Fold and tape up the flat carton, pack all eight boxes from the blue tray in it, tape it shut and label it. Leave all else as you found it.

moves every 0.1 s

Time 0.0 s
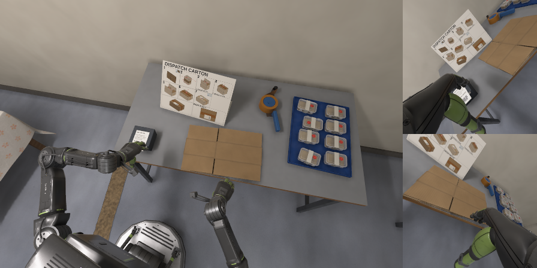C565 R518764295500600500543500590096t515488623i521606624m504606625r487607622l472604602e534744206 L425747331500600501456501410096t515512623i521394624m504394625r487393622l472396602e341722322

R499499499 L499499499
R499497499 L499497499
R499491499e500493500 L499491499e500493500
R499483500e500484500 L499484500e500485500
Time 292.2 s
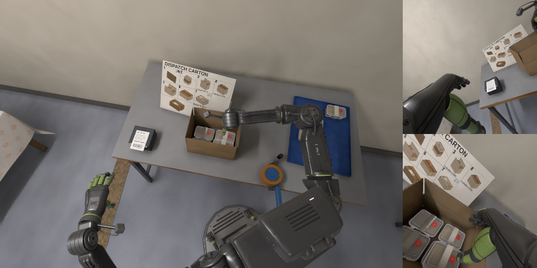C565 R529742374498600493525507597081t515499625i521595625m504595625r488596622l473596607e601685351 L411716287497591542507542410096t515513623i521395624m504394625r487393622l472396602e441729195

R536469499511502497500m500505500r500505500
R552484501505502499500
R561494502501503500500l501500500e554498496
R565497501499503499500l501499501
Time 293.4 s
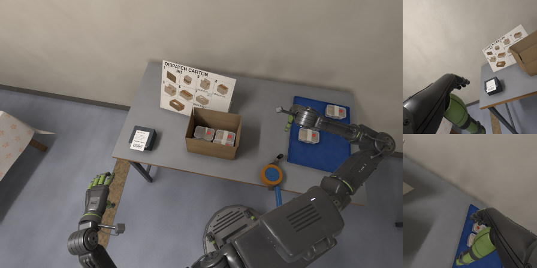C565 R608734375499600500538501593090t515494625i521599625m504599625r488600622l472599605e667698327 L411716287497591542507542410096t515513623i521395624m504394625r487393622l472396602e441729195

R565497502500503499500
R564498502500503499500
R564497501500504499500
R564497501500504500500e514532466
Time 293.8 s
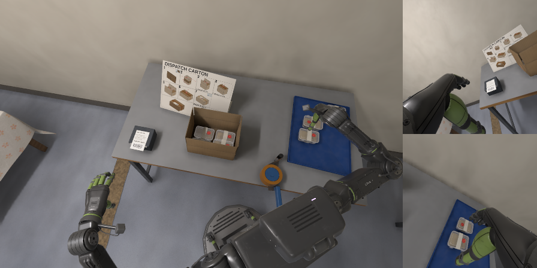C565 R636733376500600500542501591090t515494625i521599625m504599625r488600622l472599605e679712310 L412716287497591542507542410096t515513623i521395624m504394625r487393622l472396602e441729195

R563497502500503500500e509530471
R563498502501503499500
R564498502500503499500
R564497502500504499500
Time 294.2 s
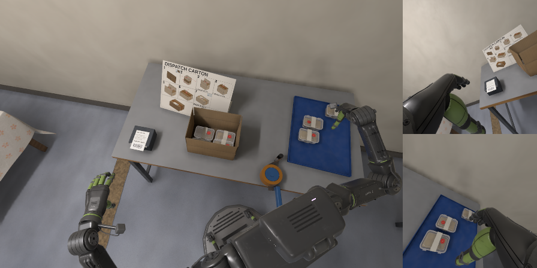C565 R664732377499600499546501589090t515494625i521599625m504599625r488600622l472599605e683723298 L412716287497591542507542410096t515513623i521395624m504394625r487393622l472396602e441729195

R563497502e501511487
R563497502500503499500e500509492
R563497502500504499500e500505496
R564497502500504499500
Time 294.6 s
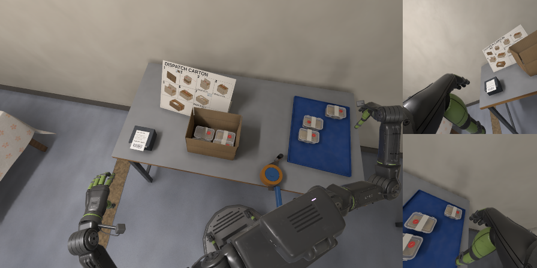C565 R691731377499600499551501586090t515494625i521599625m504599625r488600622l472599605e683726294 L412716287497591542507542410096t515513623i521395624m504394625r487393622l472396602e441729195

R563497502501503499500
R563497503501503499500
R563496503500503499500
R563496503500503499500
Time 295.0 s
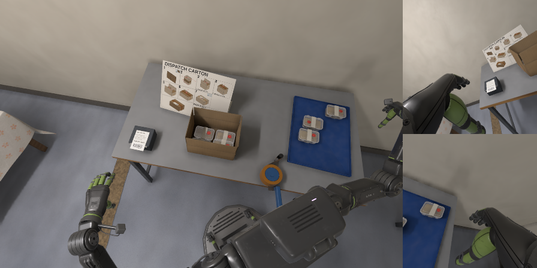C565 R720731378499600499554501584090t515494625i521599625m504599625r488600622l472599605e683722296 L412715287497591542507542410096t515513623i521395624m504394625r487393622l472396602e441729195

R558496503501503499500
R535497502
R510497502
R499497502500501498500
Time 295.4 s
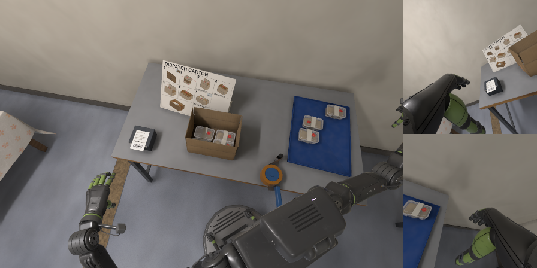C565 R733730378499600500556501583090t515494625i521599625m504599625r488600622l472599605e682716302 L412715287497591542507542410096t515513623i521395624m504394625r487393622l472396602e441729195

hold
hold
R499498500
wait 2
B498499504
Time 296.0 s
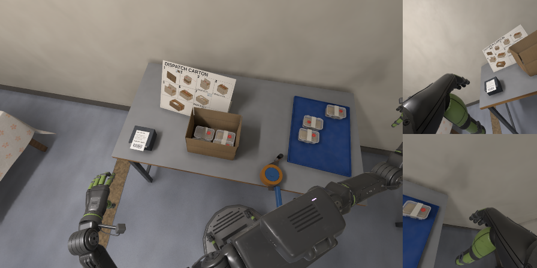C565 R732730378500600500557500582090t515494625i521599625m504599625r488600622l472599605e682716302 L412715287497591542507542410096t515513623i521395624m504394625r487393622l472396602e441729195

B494495516
B488489534
B482483549
B478479559
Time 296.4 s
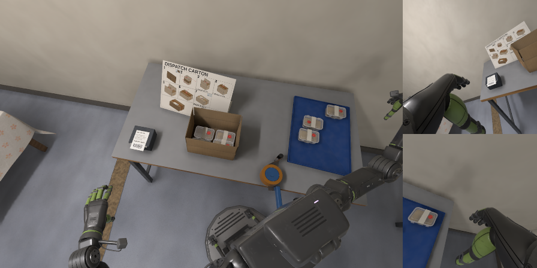C565 R724729391500600500549500587090t515494625i521599625m504599625r488600622l472599605e682716311 L413716271494591541515542410096t515513623i521395624m504394625r487393622l472396602e452729182

B476478564
B477478564
B479480557
B484485545
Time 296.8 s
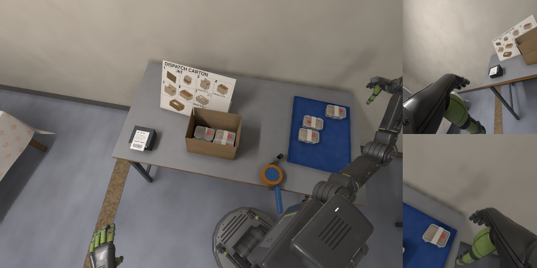C565 R708730414500600500532500595090t515494625i521599625m504599625r488600622l472599605e680716328 L425715239485591540531542415096t515513623i521395624m504394625r487393622l472396602e478729158

B489490530
B496496513
hold
hold
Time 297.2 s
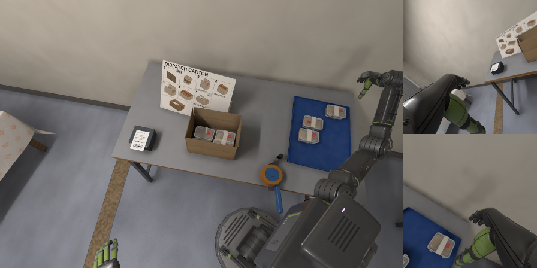C565 R701730421500600500527500596090t515494625i521599625m504599625r488600622l472599605e679716333 L428715230483591539536542417096t515513623i521395624m504394625r487393622l472396602e486729152

hold
hold
hold
hold
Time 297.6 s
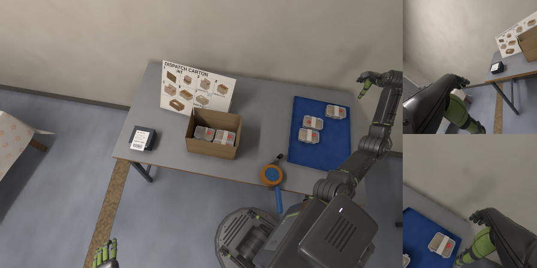C565 R701730421500600500527500596090t515494625i521599625m504599625r488600622l472599605e678716333 L428715230483591539536542417096t515513623i521395624m504394625r487393622l472396602e485729152

hold
hold
hold
hold
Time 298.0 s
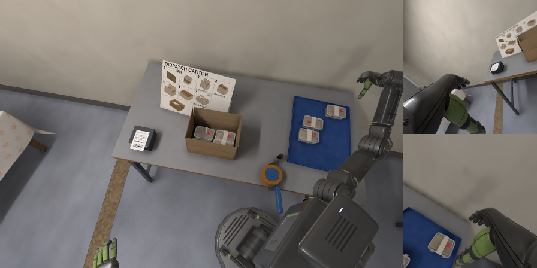C565 R701730421500600500527500596090t515494625i521599625m504599625r488600622l472599605e679716333 L428715230483591539536542417096t515513623i521395624m504394625r487393622l472396602e486729152

hold
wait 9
R499502499
R499520500
R498540500
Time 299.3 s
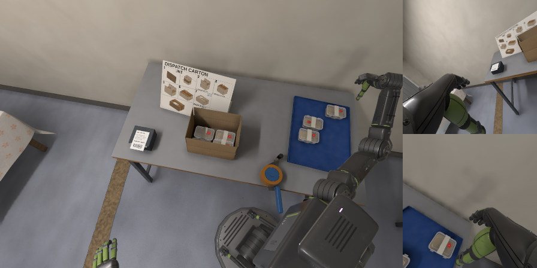C565 R701736421500600500527500596090t515494625i521599625m504599625r488600622l472599605e679717331 L428715230483591539536542417096t515513623i521395624m504394625r487393622l472396602e486729152

R498549499
R498550499
R498550500e503519489
R497549500e500519492
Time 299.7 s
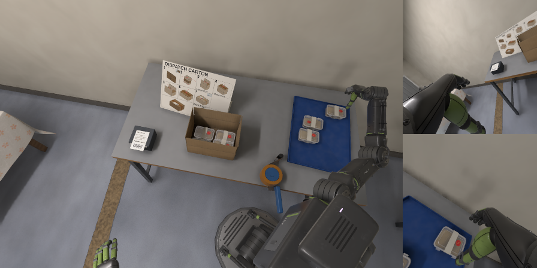C565 R700759421500600499527501596090t515494625i521599625m504599625r488600622l472599605e682725325 L428715230483591539536542417096t515513623i521395624m504394625r487393622l472396602e485729152

R497549500e499517493
R497548500500499500500e498515495
R498542499
R499533499
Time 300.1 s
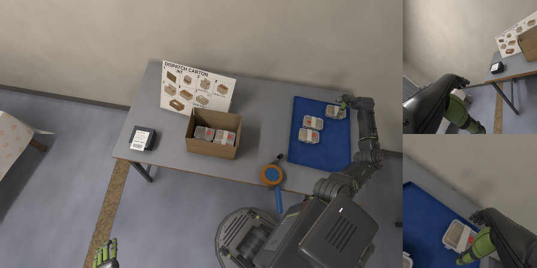C565 R699778421500600499526501597090t515494625i521599625m504599625r488600622l472599605e681731323 L428715230483591539536542417096t515513623i521395624m504394625r487393622l472396602e485729152

R499525500
R499520500t500505500i500494500m500494500r500495500l500495502
R499511499t500511500i500488500m500488500r500489500l501490504
R500503499i500489500m500488500r500489500l500489503
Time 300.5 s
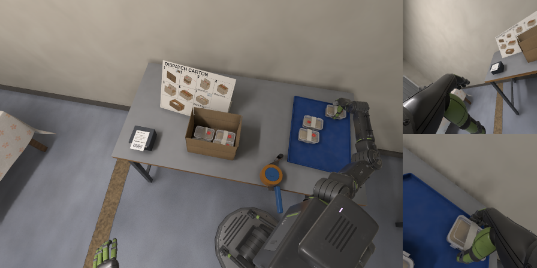C565 R699786421500600499526501597073t515502625i521590626m504591625r488592622l473590609e680734323 L428715230483591539536542417096t515513623i521395624m504394625r487393622l472396602e485729152

Rt500509500i500489500m500489500r500489500l500494501
Rt500501500i500499500m500500499r500494500
Rt500511500i500497500m500500499r500500499l499502499
Rt500521500i500494500m500499500r500500499l499504498
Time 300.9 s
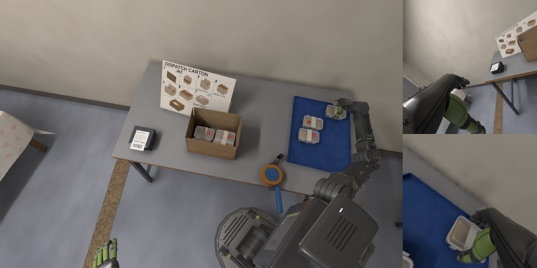C565 R699786421500600499526501597070t516503624i521588625m504588625r488588621l473583611e680734323 L428715230483591539536542417096t515513623i521395624m504394625r487393622l472396602e485729152

Rt500524500i500491500m500495500r500499500l499504498
Rt500523499i500488500m500491500r500497500l499501498
Ri500487500m500491499l499500499
hold
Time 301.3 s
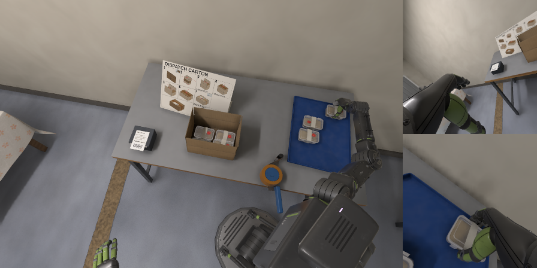C565 R699786421500600499526501597068t516505625i521588625m504588625r487589621l473584610e680734323 L428715230483591539536542417096t515513623i521395624m504394625r487393622l472396602e485729152

hold
Rt499522498
hold
R497498500
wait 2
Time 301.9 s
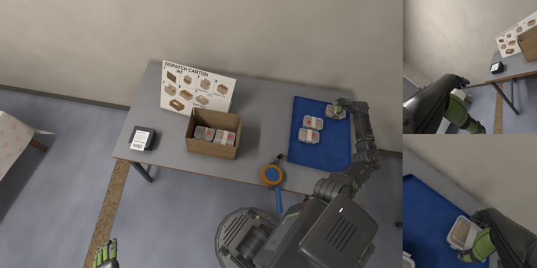C565 R699785421500600499526501597068t515504624i521587626m504588625r487589621l472584610e680734323 L428715230483591539536542417096t515513623i521395624m504394625r487393622l472396602e485729152

hold
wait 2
R499479499
R498461499
R491455498
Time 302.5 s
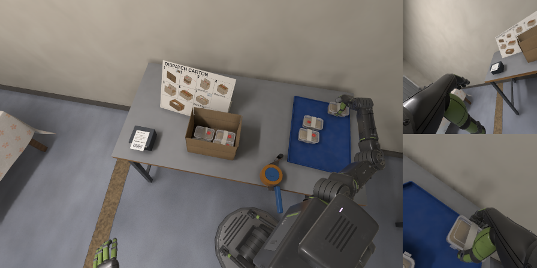C565 R698775421500600500526500596068t515504624i521587626m504588625r487589621l472584610e682731323 L428715230483591539536542417096t515513623i521395624m504394625r487393622l472396602e485729152

R481460496500500500500e504495496
R465468493e503501494
R452476491
R444480489
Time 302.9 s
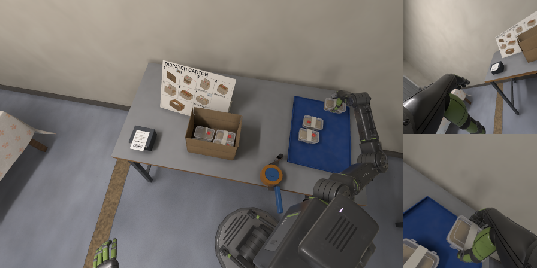C565 R682763418500600500526500596068t515504624i521587626m504588625r487589621l472584610e683730320 L428715230483591539536542417096t515513623i521395624m504394625r487393622l472396602e485729152

R441482488
R439482487e498497505
R439481488e495496511
R439481488e493492515
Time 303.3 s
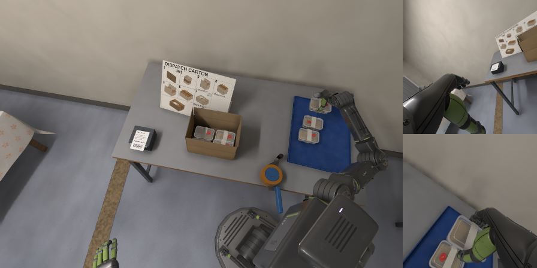C565 R656755412501600500526500596068t515504624i521587626m504588625r487589621l472584610e683729322 L428716230483591539536542417096t515513623i521395624m504394625r487393622l472396602e485729152

R439482488e492488518
R439481488
R439481488
R439481488500499501500
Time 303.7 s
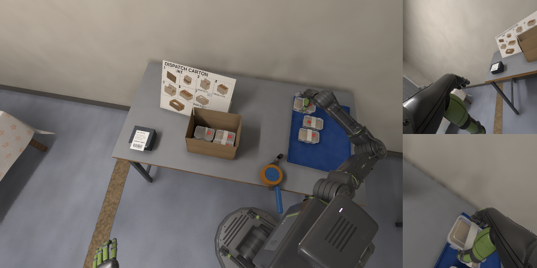C565 R630747407501600500526500596068t515504624i521587626m504588625r487589621l472584610e678721331 L428716230483591539536542417096t515513623i521395624m504394625r487393622l472396602e486729152

R440482488
R441482487
R441481487
R440481488
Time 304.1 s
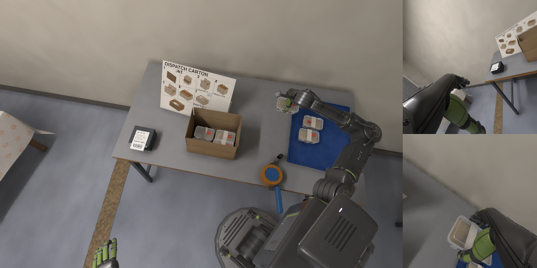C565 R604739402500600500526500597068t515504624i521587626m504588625r487589621l472584610e668708344 L428716230483591539536542417096t515513623i521395624m504394625r487393622l472396602e486729152

R440482488t499522499r501496501
R440483487e456462522
R441485487
R441487487r501498500
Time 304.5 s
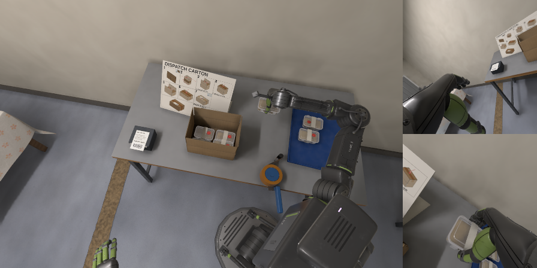C565 R578733397500600500526500597068t515504624i521587626m504588625r488589622l472584610e649692354 L427716230483591539536542417096t515513623i521395624m504394625r487393622l472396602e485729152

R440491486
R440493487
R440495487e442480503
R440497487e441484499
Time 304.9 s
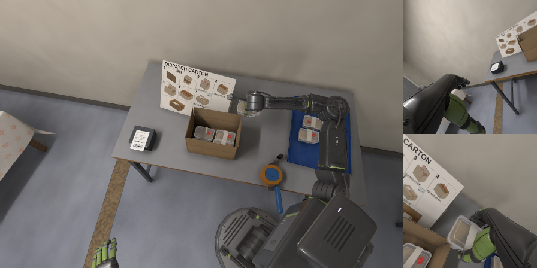C565 R551731392501600500526500597068t514504624i521587626m504588625r488589622l472584610e624682358 L427716230483591539536542417096t515513623i521395624m504394625r487393622l472396602e485729152

R440497487e440490496
R440498487e439495492
R439498487e439498487
R440498487e438501482
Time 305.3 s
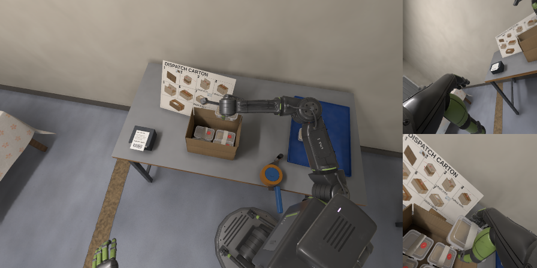C565 R523730386501600500526500597068t514504624i521587626m504588625r488589622l472584610e597679354 L427716230484591539536542417096t515513623i521395624m504394625r487393622l472396602e486729152

R440497487500499501500e439505477
R442498487e440509472
R447499489e441512466
R466498493e460510474
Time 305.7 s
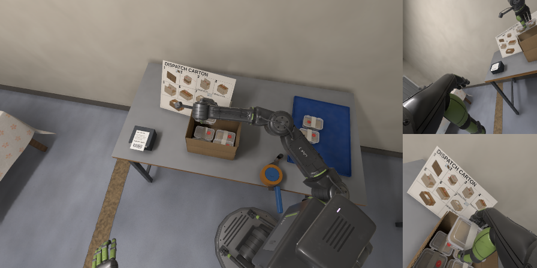C565 R498730381500600499525501597068t514504624i521587626m504588625r488589622l472584610e571682342 L427716230484591539536542417096t515513623i521395624m504394625r487393622l472396602e486729152

R489498497t501523499r500497500
hold
R504498502
hold
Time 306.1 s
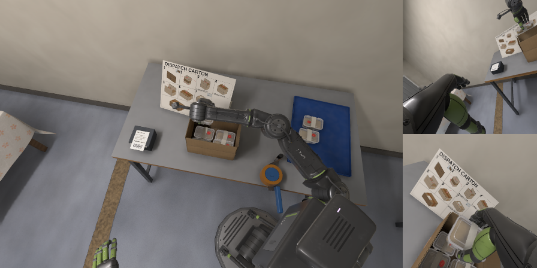C565 R498730381500600500525500597068t515504624i521587626m504588625r488589622l472584610e568683340 L428715230483591539536542417096t515513623i521395624m504394625r487393622l472396602e486729152

hold
hold
hold
hold
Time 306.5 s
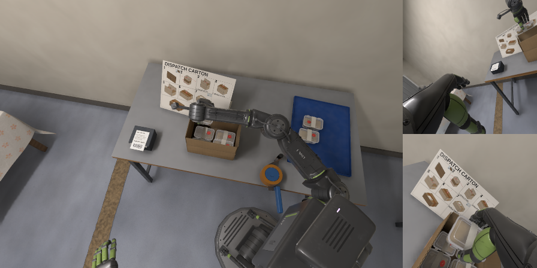C565 R497730380500600500525500597068t515504624i521587626m504588625r488589622l472584610e567684340 L427716230484591539536542417096t515513623i521395624m504394625r487393622l472396602e486729152

hold
hold
R501522500
R501546500
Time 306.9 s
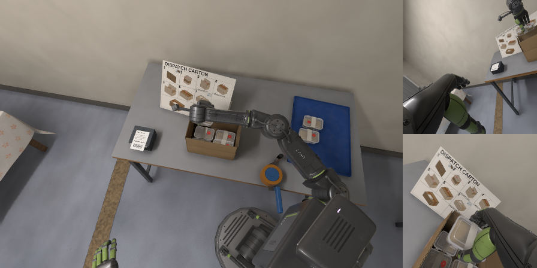C565 R497736380500600500525500597068t515504624i521587626m504588625r488589622l472584610e567685341 L427716230484591539536542417096t515513623i521395624m504394625r487393622l472396602e485729152

R502557501
R501554501e496525503
R501552500e494525500
R501549499500500500500e493526499
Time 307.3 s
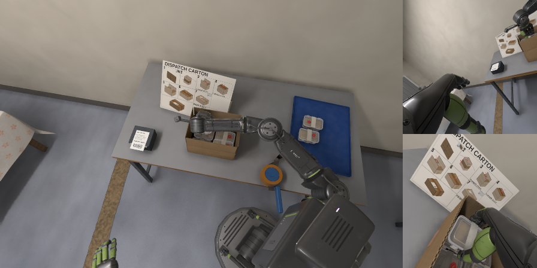C565 R497761381500600500525500597068t515504624i521587626m504588625r488589622l472584610e566697343 L427716230484591539536542417096t515513623i521395624m504394625r487393622l472396602e485729152

R502539499
R502529500
R502523500
R501516500t501517500i499491500m500494499r500498500
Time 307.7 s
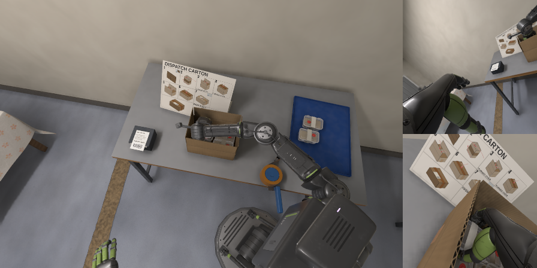C565 R497773381500600500525500597068t515504624i521587626m504588625r488589622l472584610e565705343 L427716230484591539536542417096t515513623i521395624m504394625r487393622l472396602e486729152

R502509500t500506500i500497500m500498500r500499500
Rt500499500i500501500m500501500r500501500l500501500
Rt500497500i500503500m500503500r500504500l501500501
Rt500496500i500505500m500505500r500506500l500505499
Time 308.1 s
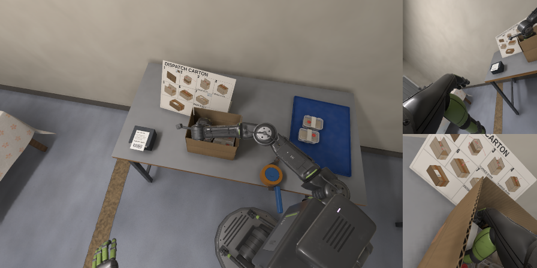C565 R497775381500600500525500597074t515501624i521590626m504590625r488592622l473585610e565706343 L427716230484591539536542417096t515513623i521395624m504394625r487393622l472396602e486729152

Rt500493500i500509500m500508500r500507500l500512496
Rt500496500i500506500m500506500
hold
Rl500503499
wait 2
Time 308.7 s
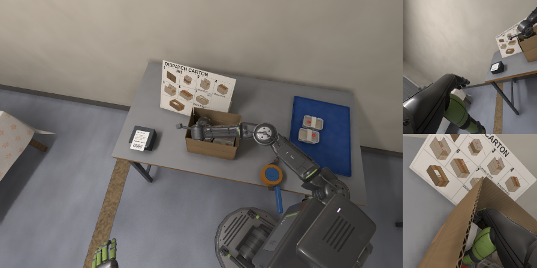C565 R497775381500600500525500597085t515496624i521596626m504597625r488597622l472598606e565706343 L427716230484591539536542417096t515513623i521395624m504394625r487393622l472396602e486729152

hold
hold
R503499500
hold
hold
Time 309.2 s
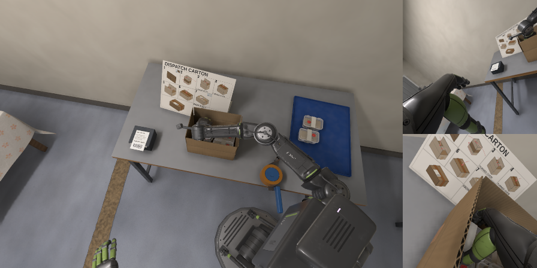C565 R498775381500600500525500597085t515496624i521596626m504597625r488597622l472598606e565706343 L427716230484591539536542417096t515513623i521395624m504394625r487393622l472396602e486729152

hold
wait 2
R501496497494500502500t500501500l500499500
R500493495488500503500
R500493494486500503500
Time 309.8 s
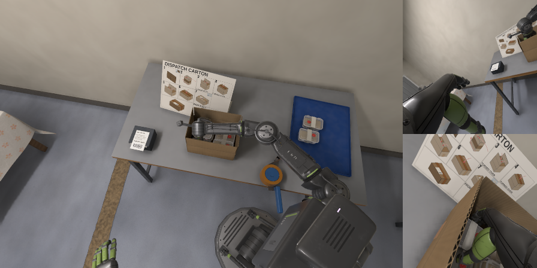C565 R497773379497599488525512596084t515497624i521597626m504597625r488597622l473597606e566706344 L427716230484591539536542417096t515513623i521395624m504394625r487393622l472396602e486729152

R500494491488500503500
R499495490490500503500
R499495489490500503500t500505500i500496500m500495500r500495500l500493503
R499496490488500503500r500491500
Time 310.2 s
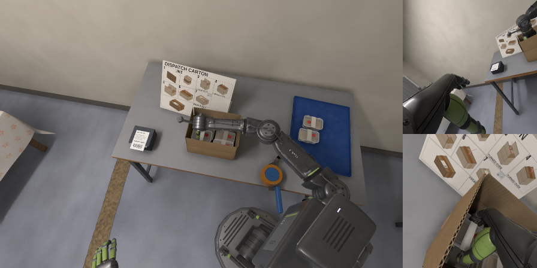C565 R496771374493596472524529593079t515500624i521594626m504595625r488595622l472593607e568706345 L427716230484591539536542417096t515513623i521395624m504394625r487393622l472396602e486729152

R499496491487500503500t500505500i500496500m500495500r500496500
R500497491488500503500t500505500i500496500m500495500r500496500
R500497492489500503500i500496500m500495500r500497500
R500497492490500503500i500496500
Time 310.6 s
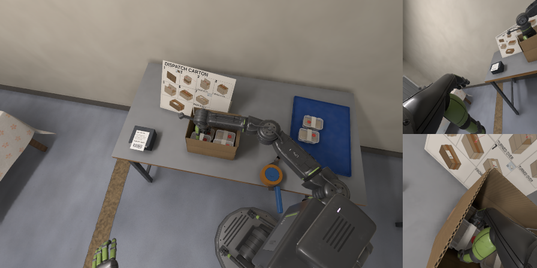C565 R495770370489589456522546586068t515505624i521589626m504588625r488589622l472590609e568707346 L427716230484591539536542417096t515513623i521395624m504394625r487393622l472396602e486729152

R499497492493500502500t500505500m500499500
R500498495496500501500t500501500i500501500
Ri500499500
Rm500499500
Rt500499500
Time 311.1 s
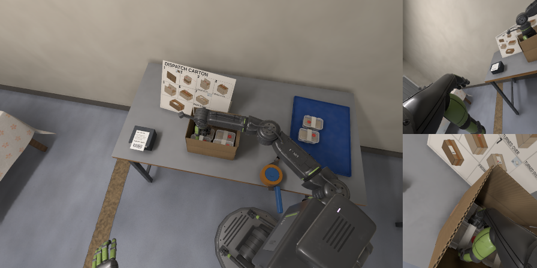C565 R494770368488586451522550584066t515507624i521587626m504588625r488588622l472590609e568708345 L427716230484591539536542417096t515513623i521395624m504394625r487393622l472396602e486729152

hold
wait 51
R504490507502500500500
R506478516505500499500t500498500i500502500m500502500r500502500l500502500e499486499
R507466522514500497500e498476498
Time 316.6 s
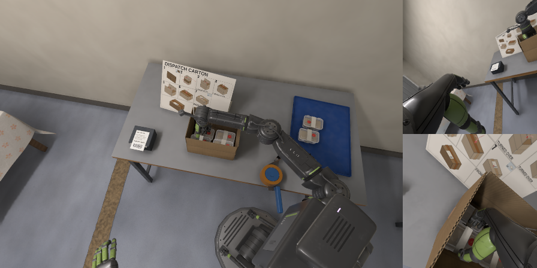C565 R495766371488588454522547585066t515506624i521588626m504588625r488588622l472591609e569705346 L427716230484591539536542417096t515513623i521395624m504394625r487393622l472396602e486729152

R507457523523500494500t500494500i500506500m500506500r500506500l500504498e498470496
R507450516526500493500t500494500i500506500m500505500r500506500l500504498e498470494
R506443508525500494500m500504500e499465492
R517456502519500495500
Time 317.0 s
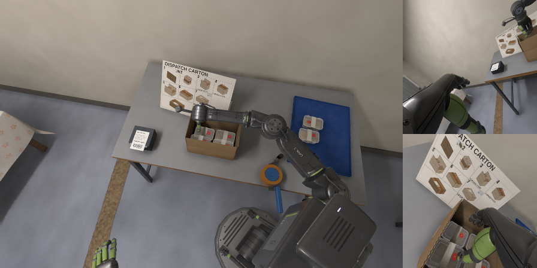C565 R498746380497599488525512596078t515500625i521594626m504594625r488595622l473592608e569691344 L427716230484591539536542417096t515513623i521395624m504394625r487393622l472396602e486729152

R529467502512500497500
R546484506506501499500
R558495508
R564500509e558492523
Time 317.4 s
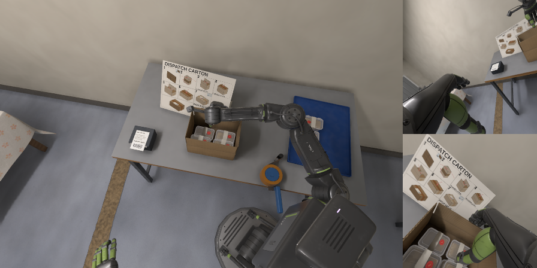C565 R516737382499600501526499597080t515500624i521594626m504594625r488595622l473592608e587683352 L427716230484591539536542417096t515513623i521395624m504394625r487393622l472396602e486729152

R563500508e558494517
R562500507499500499500
R562500507
R562501508
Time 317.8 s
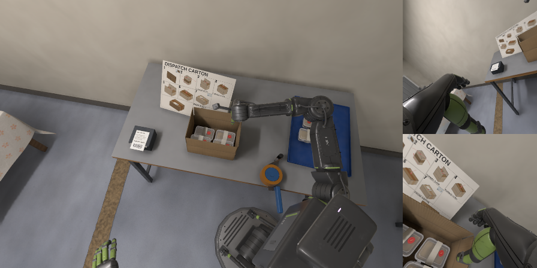C565 R542737385500600500526500597080t515500624i521594626m504594625r488595622l473592608e613682358 L427716230484591539536542417096t515513623i521395624m504394625r487393622l472396602e486729152

R562502509
R562503509499501500500e559513496
R562505508t500495500i500505500m500505500r500505500l499507497e558516492
R561507508
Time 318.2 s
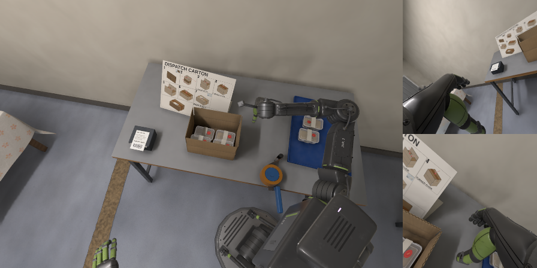C565 R569739389499600500527500596082t515498625i521596626m504595625r488596622l473593608e640688357 L427716230484591539536542417096t515513623i521395624m504394625r487393622l472396602e486729152

R560510508l499507497
R560514508
R560516507
R559517507
